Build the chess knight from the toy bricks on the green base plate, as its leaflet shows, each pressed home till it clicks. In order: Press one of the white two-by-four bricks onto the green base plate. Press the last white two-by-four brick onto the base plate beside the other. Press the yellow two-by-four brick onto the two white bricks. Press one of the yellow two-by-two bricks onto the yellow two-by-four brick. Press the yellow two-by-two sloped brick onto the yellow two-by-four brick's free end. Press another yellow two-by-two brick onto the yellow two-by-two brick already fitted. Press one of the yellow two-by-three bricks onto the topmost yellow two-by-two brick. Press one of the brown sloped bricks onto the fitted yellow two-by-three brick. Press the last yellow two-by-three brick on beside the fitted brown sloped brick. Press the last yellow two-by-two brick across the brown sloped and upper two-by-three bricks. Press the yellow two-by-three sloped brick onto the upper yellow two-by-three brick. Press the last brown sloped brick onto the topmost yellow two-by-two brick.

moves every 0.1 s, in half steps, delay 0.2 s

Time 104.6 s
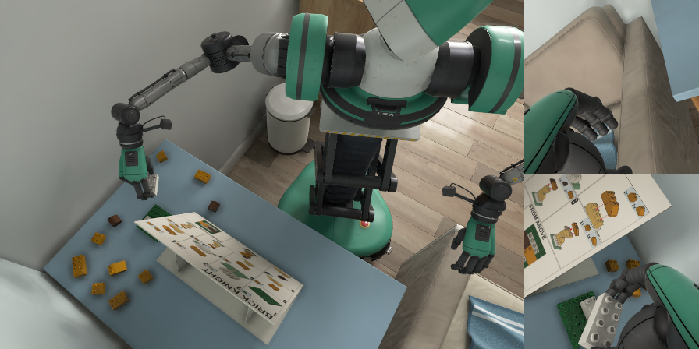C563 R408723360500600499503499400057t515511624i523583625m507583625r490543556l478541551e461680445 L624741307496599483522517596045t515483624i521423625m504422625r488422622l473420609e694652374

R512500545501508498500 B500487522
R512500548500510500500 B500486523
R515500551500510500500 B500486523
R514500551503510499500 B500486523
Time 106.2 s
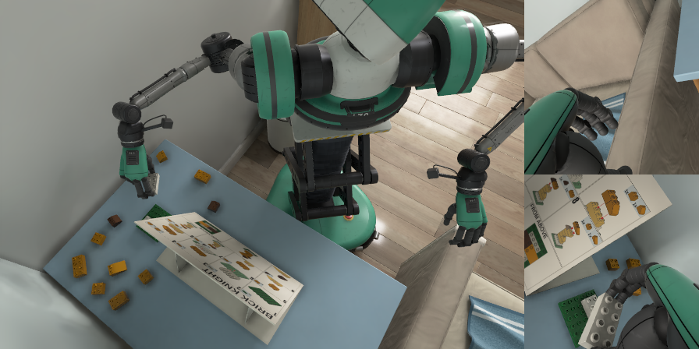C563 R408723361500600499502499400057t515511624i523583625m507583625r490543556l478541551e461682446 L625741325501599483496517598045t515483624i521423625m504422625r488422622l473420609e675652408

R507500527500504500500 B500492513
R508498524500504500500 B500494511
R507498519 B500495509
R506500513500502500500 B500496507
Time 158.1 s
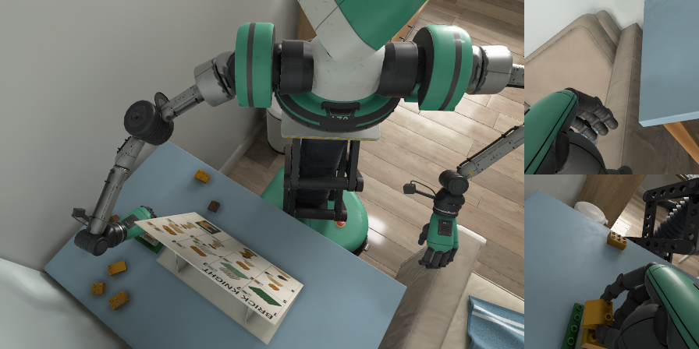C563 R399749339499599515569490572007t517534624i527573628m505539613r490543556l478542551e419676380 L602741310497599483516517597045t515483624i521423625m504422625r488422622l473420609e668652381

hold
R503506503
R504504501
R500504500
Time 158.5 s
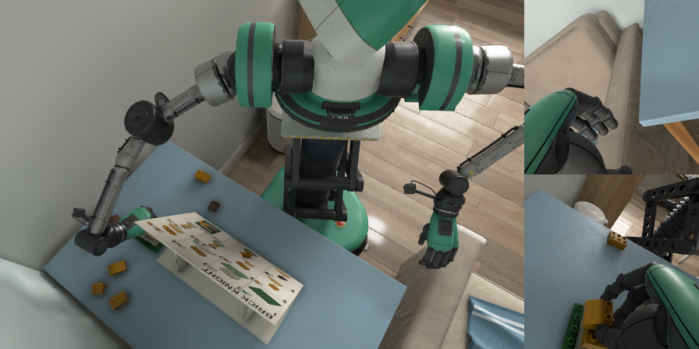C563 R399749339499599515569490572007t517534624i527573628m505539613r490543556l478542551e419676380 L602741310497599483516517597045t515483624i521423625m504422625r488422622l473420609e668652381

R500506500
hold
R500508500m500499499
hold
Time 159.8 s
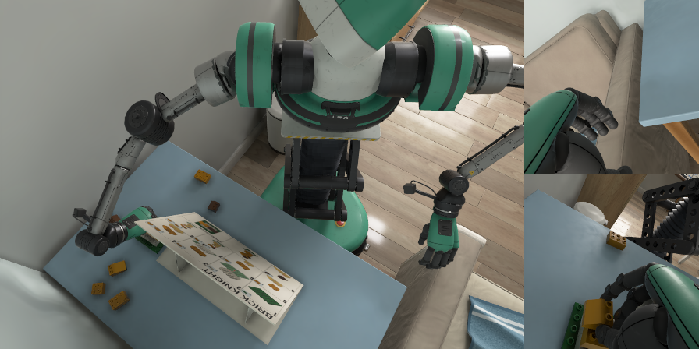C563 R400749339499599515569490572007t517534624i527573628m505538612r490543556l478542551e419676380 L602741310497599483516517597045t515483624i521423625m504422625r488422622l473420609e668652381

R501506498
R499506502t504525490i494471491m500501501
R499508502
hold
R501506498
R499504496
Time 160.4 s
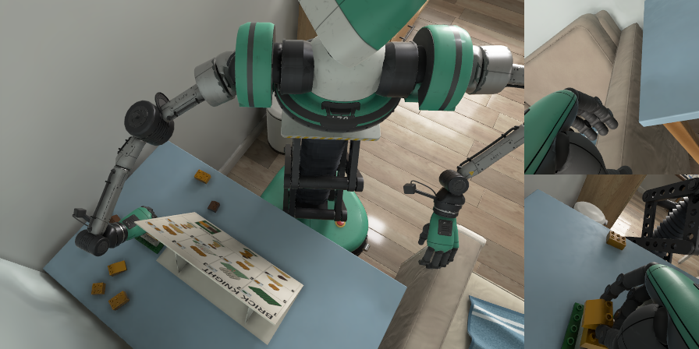C563 R400749339499599515569490572007t517534624i527573628m505538612r490543556l478542551e419676380 L602741310497599483516517597045t515483624i521423625m504422625r488422622l473420609e668652381

hold
R499502496
R498502495
hold
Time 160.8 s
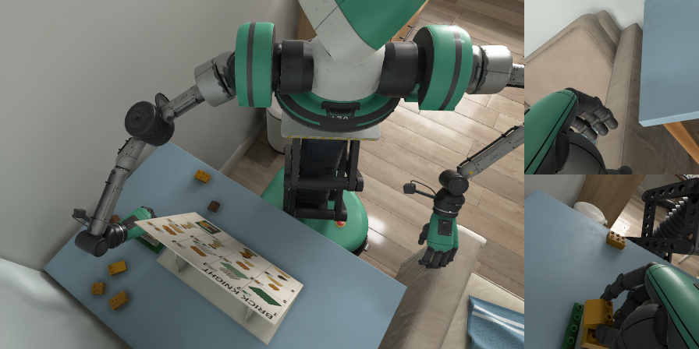C563 R399749338499599515569490572007t517534624i527573628m505538612r490543556l478542551e419676379 L602741310497599483516517597045t515483624i521423625m504422625r488422622l473420609e668652381

R498500499
R497500501
R497502501
R497504501t504522492i494473492m500502503
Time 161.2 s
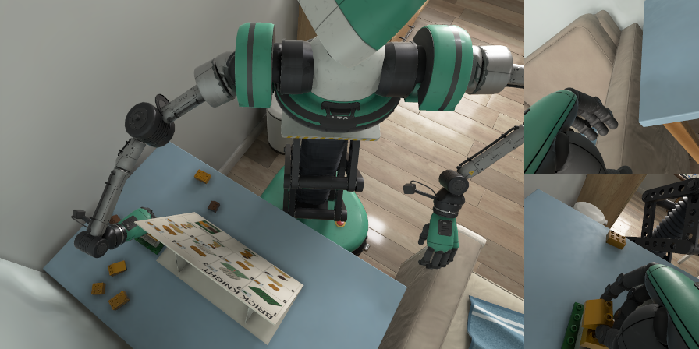C563 R399749338499599515569490572007t517534624i527573628m505538612r490543556l478542551e420676379 L602741310497599483516517597045t515483624i521423625m504422625r488422622l473420609e668652381

R499504502t505525490i494471491m500502502
R499506504
hold
R497502503
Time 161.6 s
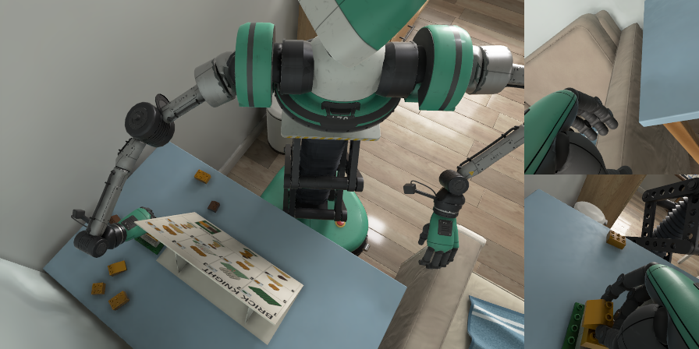C563 R399749338499599515569490572007t517534624i526573628m505538612r490543556l478542551e420676379 L602741310497599483516517597045t515483624i521423625m504422625r488422622l473420609e668652381

R496502505
R498500506
R501498503
R504500501
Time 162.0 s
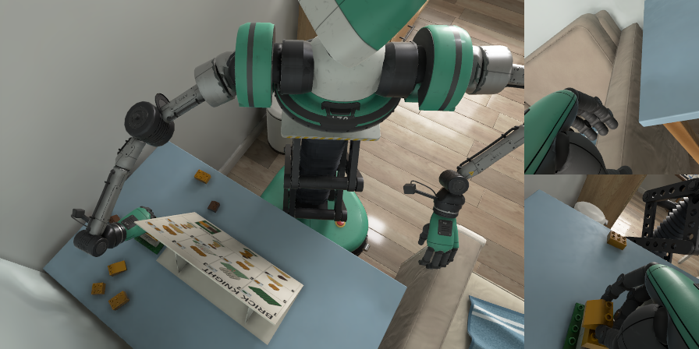C563 R399749339499599515569490572007t517534624i526573628m505538612r490543556l478542551e419676380 L602741310497599483516517597045t515483624i521423625m504422625r488422622l473420609e668652381

R502502501t504517494i495475493m500505504
R500504500i495476493
R499506502t503517494
R499508502t502520493i497475493m500502502
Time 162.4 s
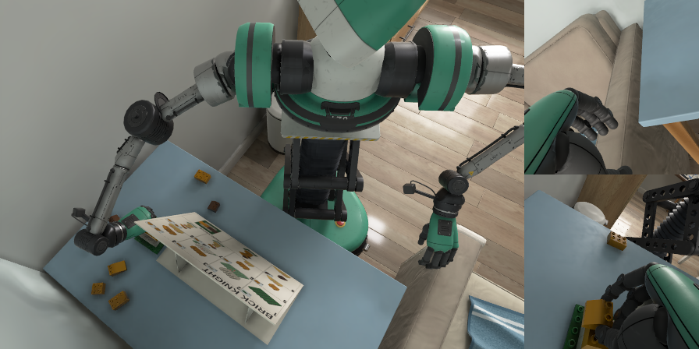C563 R399749339499599515569490572008t518533624i525573628m505539613r490543556l478542551e419676380 L602741310497599483516517597045t515483624i521423625m504422625r488422622l473420609e668652381

R498506499t502523491i497474493m500498499
Rt503526489i497473492m500497497
R500508500t503526490
Rt502525490
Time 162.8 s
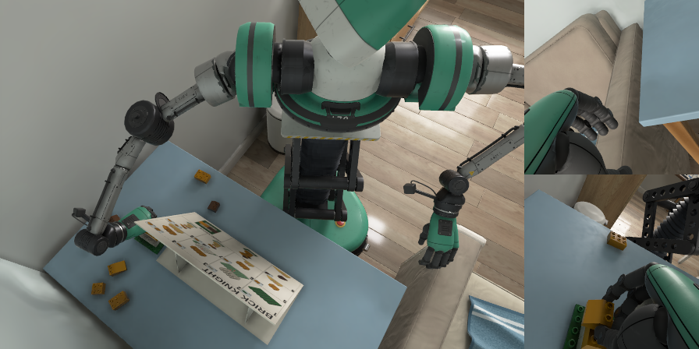C563 R399749339499599515569490572009t518533624i524573627m505541615r490543556l478542551e419676379 L602741310497599483516517597045t515483624i521423625m504422625r488422622l473420609e668652381

Rm500499500
R500506500
R500508500502500501500
R500508500503500503500
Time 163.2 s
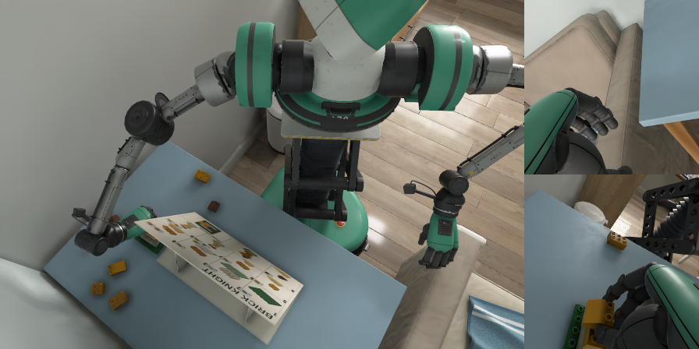C563 R399749339499599515569490572008t518533624i524573627m505539613r490543556l478542551e419676380 L602741310497599483516517597045t515483624i521423625m504422625r488422622l473420609e668652381

R500510500
R499512502502500501500
R499512502502500501500
R499514502503500503500
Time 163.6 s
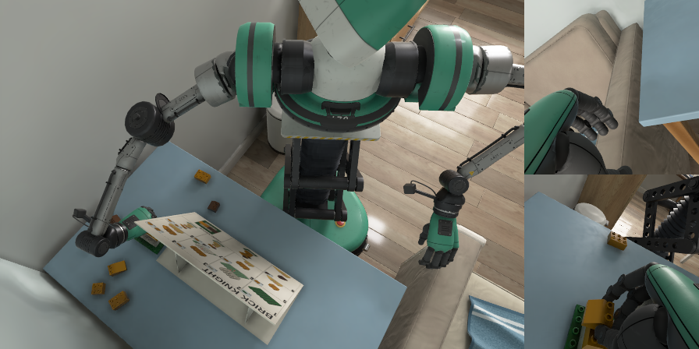C563 R399749339497599516569490572008t518533624i524573627m505539613r490543556l478542551e420677379 L602741310497599483516517597045t515483624i521423625m504422625r488422622l473420609e668652381

R499514502503500503500
R499514502504500501500
R499516502504500501500t501525490m500499499
R499514502
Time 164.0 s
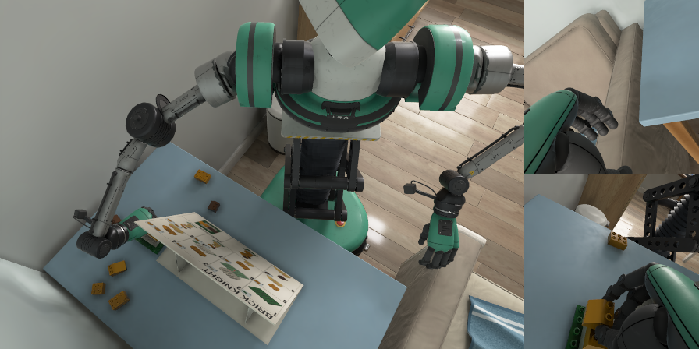C563 R399749339495598518569490571008t517533624i524573627m505539613r490543556l478542551e420677378 L602741310497599483516517597045t515483624i521423625m504422625r488422622l473420609e668652381

R499510502
R499508502
hold
hold
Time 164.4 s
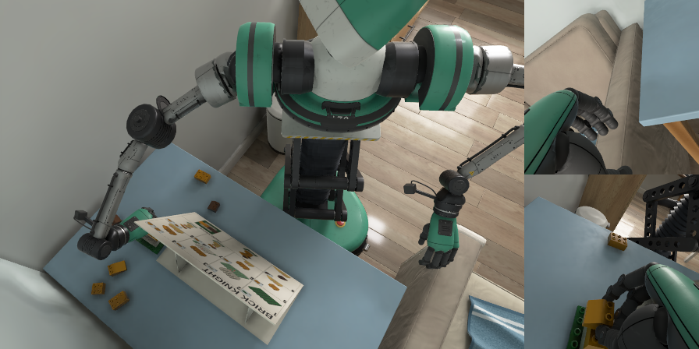C563 R399749339494598520569490571008t517534624i524573627m505539613r490543556l478542551e420677378 L602741310497599483516517597045t515483624i521423625m504422625r488422622l473420609e668652381

R499508502
R499506502
hold
hold
R499508502502500501500
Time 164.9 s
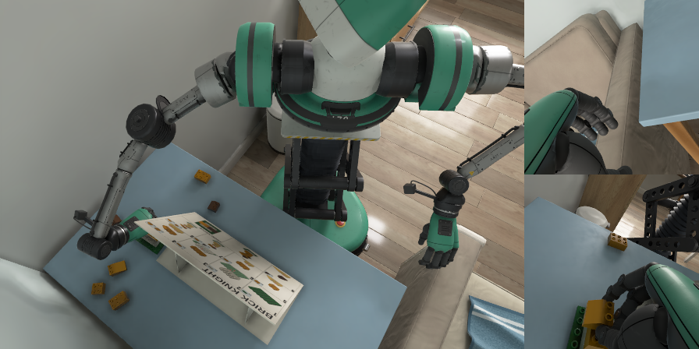C563 R399749339494598520569490571008t517534624i524573627m505539613r490543556l478542551e420677378 L602741310497599483516517597045t515483624i521423625m504422625r488422622l473420609e668652381

hold
R499510502502500501500
R499510502502500501500
R498500499500500500500
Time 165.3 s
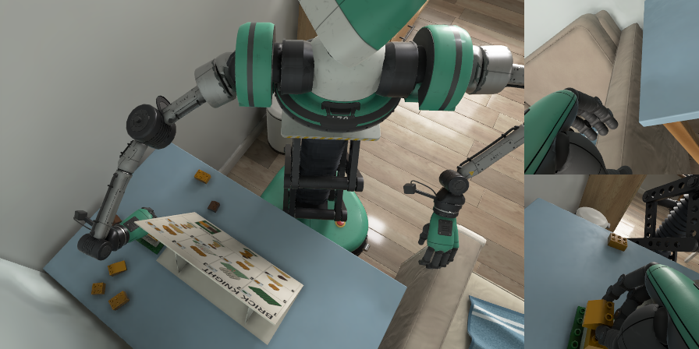C563 R399749339494598521570489571008t517534624i524573627m505539613r490543556l478542551e420677377 L602741310497599483516517597045t515483624i521423625m504422625r488422622l473420609e668652381

hold
hold
hold
hold
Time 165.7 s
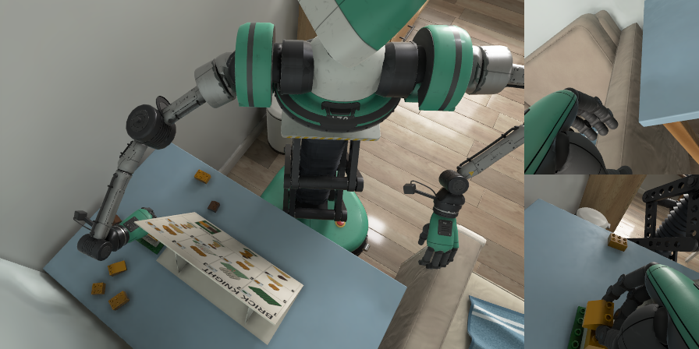C563 R399749339494598521570489571007t516533624i524573627m505538612r490543556l478542551e420677377 L602741310497599483516517597045t515483624i521423625m504422625r488422622l473420609e668652381

R499496502
R499490502
R500490500t501522492i498475493m500501501
Rt500516495i498478495m500505504
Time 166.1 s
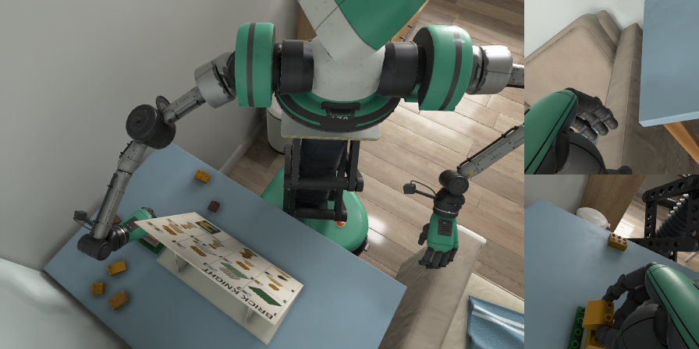C563 R399748339494598521570489571007t516533624i524573627m505538612r490543556l478542551e420677378 L602741310497599483516517597045t515483624i521423625m504422625r488422622l473420609e668652381

hold
Rm500504503
hold
hold
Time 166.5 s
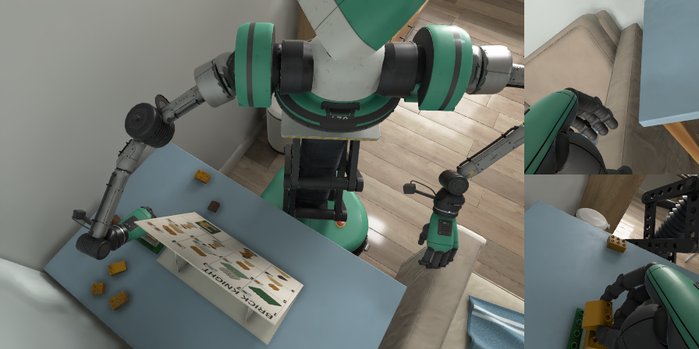C563 R399747339494598521570489571008t516533624i526572628m505539613r490543556l478542551e420677378 L602741310497599483516517597045t515483624i521423625m504422625r488422622l473420609e668652381

R505502480501508503500e508500477
R509504463502516505500e517504459
R507502468501512504500t502518494e514504467
R502502488
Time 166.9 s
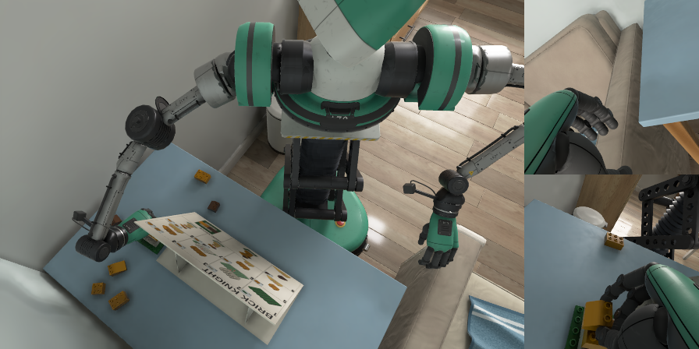C563 R400748335493597522574490567008t516533624i526572628m505539613r490543556l478542551e422677374 L602741310497599483516517597045t515483624i521423625m504422625r488422622l473420609e668652381

hold
R501504503
R502506501
R500508500
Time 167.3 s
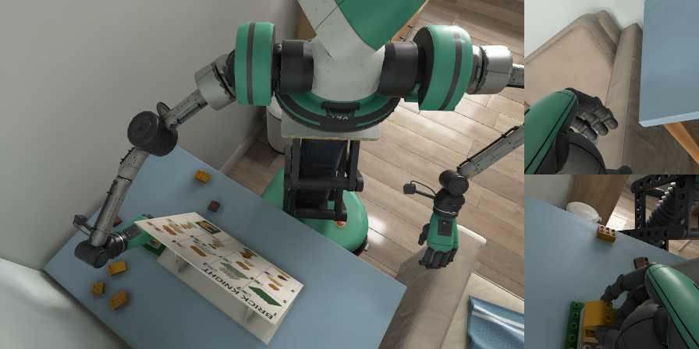C563 R400748334493597522575491566008t516533624i526572628m505539613r490543556l478542551e422677372 L602741310497599483516517597045t515483624i521423625m504422625r488422622l473420609e668652381

R500512500t502519493i496478494m500503503
R501514498t503522492i496477493m500502502
R503518499t503525490i496475493m500502502
R503522499t503526490m500501502
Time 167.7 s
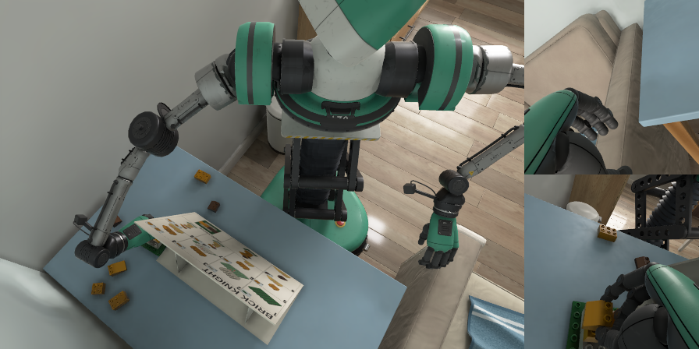C563 R400749334493597522575491565008t516533624i526572628m505538612r490543556l478542551e423677371 L602741310497599483516517597045t515483624i521423625m504422625r488422622l473420609e668652381

R503524499t502528488i495474492m501509509
R503528499
hold
hold
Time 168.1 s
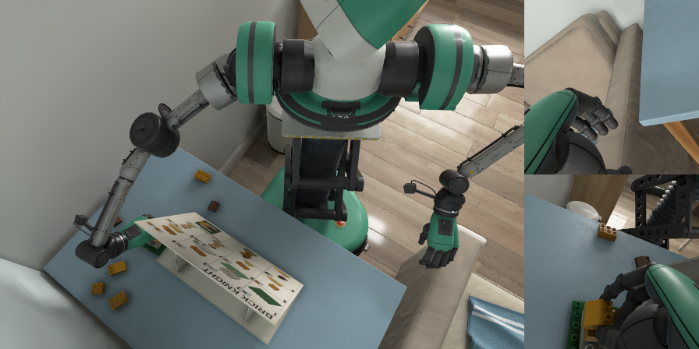C563 R400749334493597522575491565006t516534624i528572627m505538612r490543556l478542551e423678371 L602741310497598483516517597045t515483624i521423625m504422625r488422622l473420609e668652381

R502508501
R500494500500500500500
R499492502
Rm501507505
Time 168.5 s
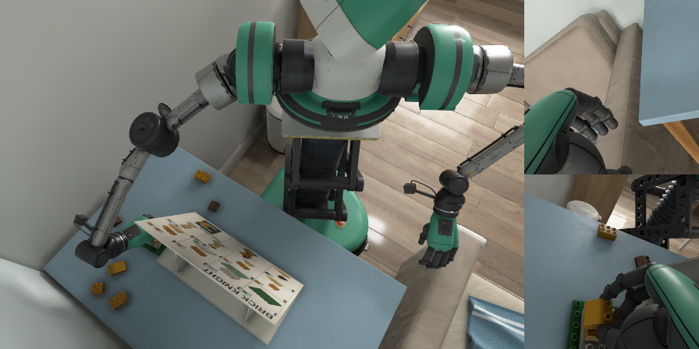C563 R399749334493597522575491565007t516534624i528573627m505539615r490543556l478542551e423677372 L602741310497599483516517597045t515483624i521423625m504422625r488422622l473420609e668652381

Rt502519493i494477494m501509506
R500496500t501517494i494478494
hold
hold
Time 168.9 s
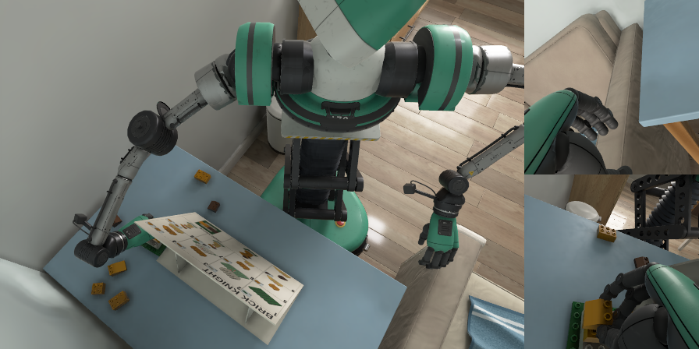C563 R400748334492597522575491565007t516534624i528573628m505539615r490543556l478542551e422677373 L602741310497599483516517597045t515483624i521423625m504422625r488422622l473420609e668652381

R506502489502498501500
R513502481503496503500
R510502484503496503500
R505502493i495477494m501509505
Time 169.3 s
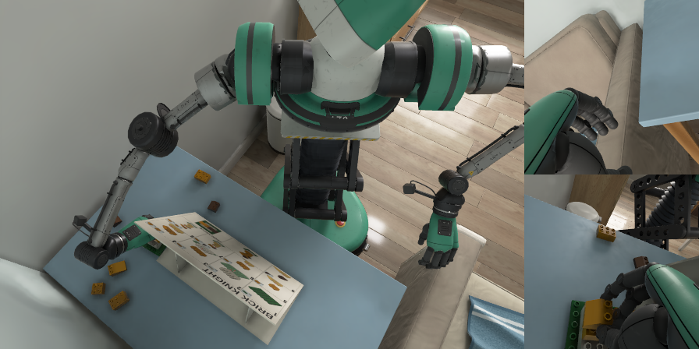C563 R401748332491597523575491566007t516534624i527574628m505539615r490543556l478542551e423678370 L602741310497599483516517597045t515483624i521423625m504422625r488422622l473420609e668652381

Rt502520492i495475493m501507504
R500504500t502523491i495474493m501506504
R500506500t503525489i495473492m500505504
R499510502i494473492
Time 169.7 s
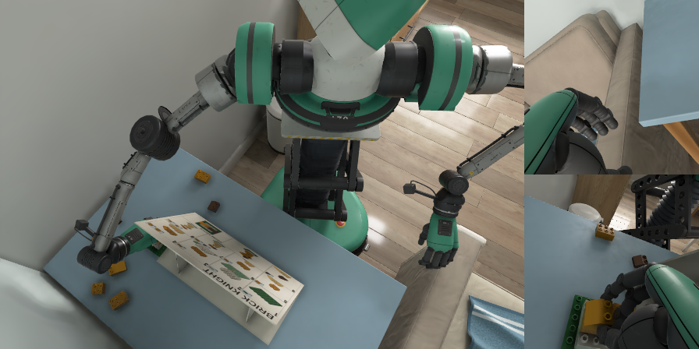C563 R401748331491597523574491567007t516535624i527573628m505539614r490543556l478542551e424678369 L602741310497599483516517597045t515483624i521423625m504422625r488422622l473420609e668652381

R500514500
R501520498
R501524498
R501528498t502525489m500508507
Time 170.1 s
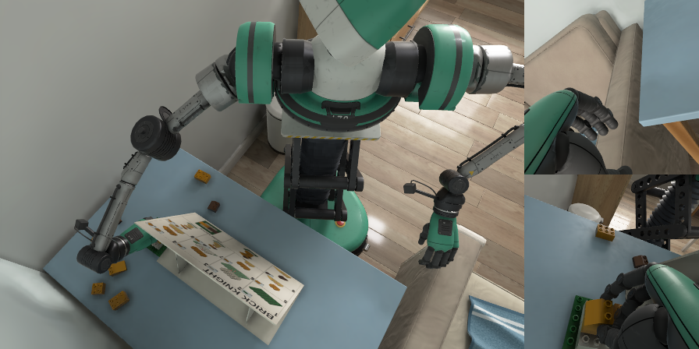C563 R401748331491597523574491566006t516535623i527574628m505539613r490543556l478542551e424678369 L602741310497598483516517597045t515483624i521423625m504422625r488422622l473420609e668652381

R501532498
R501534498
R501536498
hold
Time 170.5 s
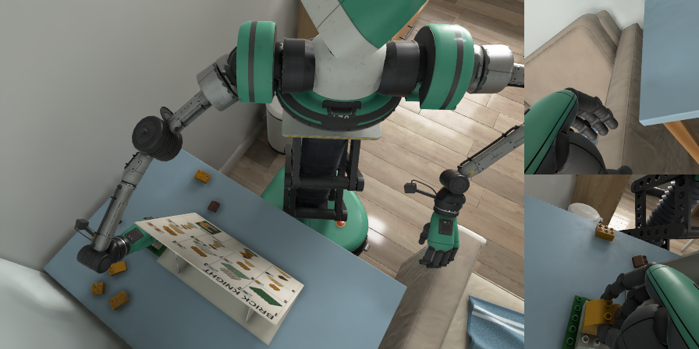C563 R401748331491597523574491566006t516535623i527573628m505538613r490543556l478542551e425678368 L603741310497598483516517597045t515483624i521423625m504422625r488422622l473420609e668652381

hold
R501516498e494496504
R500498500500500500500
R499496502
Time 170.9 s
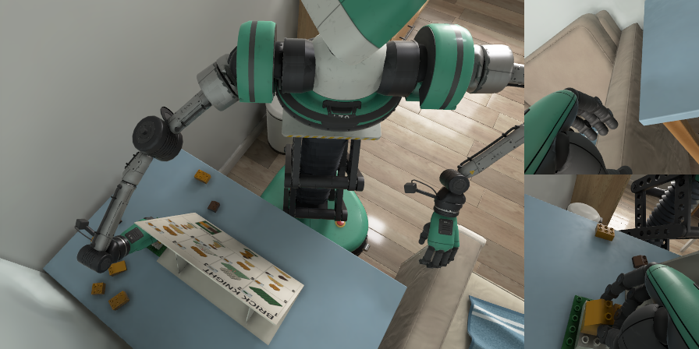C563 R401748331491597523574491567006t515535623i527574628m505538613r490543556l478542551e424678369 L602741310497598483516517597045t515483624i521423625m504422625r488422622l473420609e668652381

R501498503
Rm500507505
Rt502522491i495474493m500508505
Rt501517494i495477494m501510506
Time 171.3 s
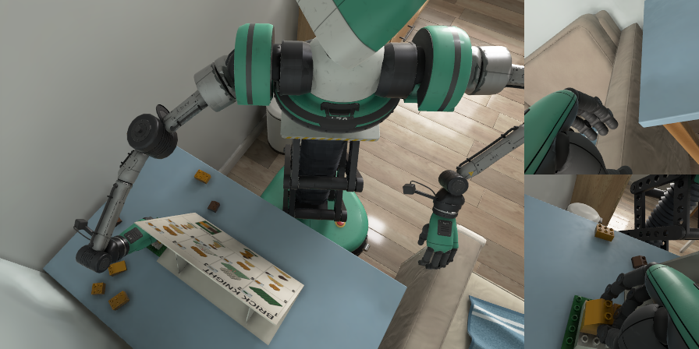C563 R401748331492597523574491566006t516535623i527574628m505539615r490543556l478542551e423677370 L602741310497599483516517597045t515483624i521423625m504422625r488422622l473420609e668652381

hold
R497498503m501509506
R489490519t501516494i496476494
R482482538500504500500
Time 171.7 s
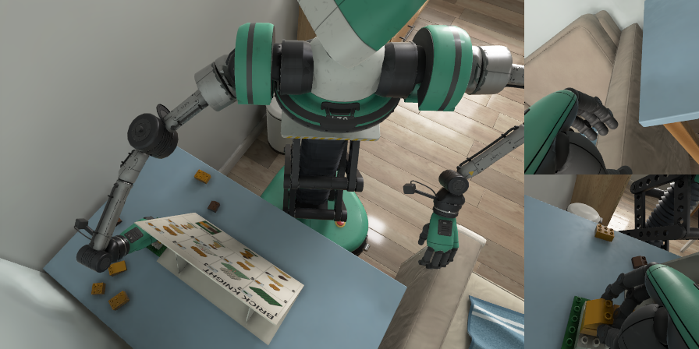C563 R401748332492597523574491566007t516535623i526574628m505540615r490543556l478542551e423677370 L602741310497599483516517597045t515483624i521423625m504422625r488422622l473420609e668652381

R490486564500514500500
R505494582500522500500
R515506590500528500500t501518493m501507505
R519520585500532500500t501520492i495474493m500506504
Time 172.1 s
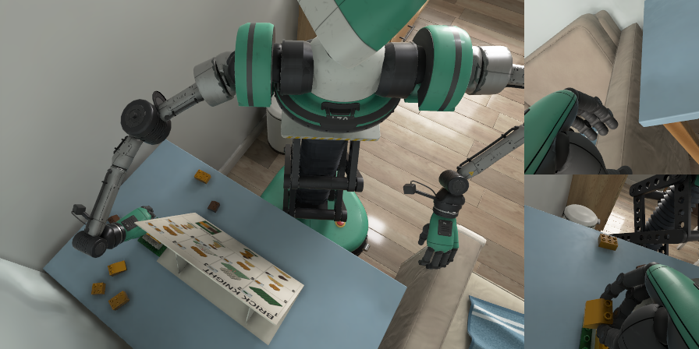C563 R399745344493597524580491560007t516535623i527574628m505540615r490543556l478542551e416671384 L602741310497599483516517597045t515483624i521423625m504422625r488422622l473420609e668652381

R518540576500532500500t502523490i494473492m500505503
R515556565500530500500t502524489i494472492m500504503
R512558549501522498500t502524490
R507548534501514498500
